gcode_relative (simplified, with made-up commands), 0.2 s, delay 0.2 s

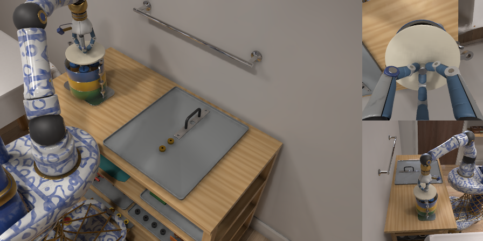R 477 321 226, 0 1 -100, 70 71 1, 13, tips 0 -15 145, 14 7 145, -12 7 145. Base. Camera -299 -773 1121, 57 41 -71, 63 -78 5

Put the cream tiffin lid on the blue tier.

G91 G1 X-1.8 Y0.6 Z-10.1 A0.0 B0.0 C-0.3 S0.0
